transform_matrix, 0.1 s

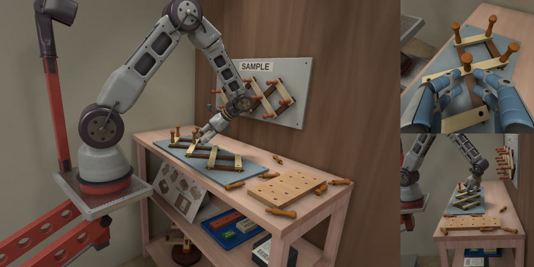R 724 -26 69, -25 63 -74, 93 36 0, 21, tips 19 -18 147, 18 18 147, -18 19 146, -18 -18 147. Base. Camera 18 -700 371, 69 67 -28, 70 -71 2
matrix: -0.267 0.932 -0.245 0.724 0.685 0.362 0.632 -0.026 0.678 0.001 -0.735 0.069; gripper: 0.021; thumb: 0.019 -0.018 0.147; index: 0.018 0.018 0.147; middle: -0.018 0.019 0.146; ring: -0.018 -0.018 0.147
base: 0.000 0.000 0.000

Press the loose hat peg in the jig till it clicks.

matrix: -0.271 0.932 -0.242 0.724 0.691 0.364 0.624 -0.026 0.670 0.002 -0.743 0.069; thumb: 0.019 -0.019 0.147; index: 0.018 0.019 0.147; ring: -0.018 -0.019 0.147
